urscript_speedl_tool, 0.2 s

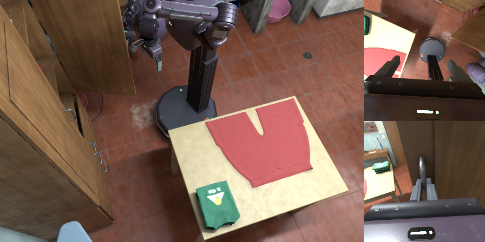R -297 1402 1190, -7 17 -98, -100 0 8, 10. L -103 1102 880, 0 100 0, -59 0 80, 110. Base. Camera 2505, 3 89 46, 100 -3 0

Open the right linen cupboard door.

speedl(in_tool([-0.024, 0.017, -0.141, 0.15, -0.01, -0.02]), a=5) # right
rq_move(255) # right
speedl(in_tool([0.000, 0.000, 0.000, 0.00, 0.00, 0.00]), a=5) # left
rq_move(0) # left
set_base([0.000, 0.000, 0.00])
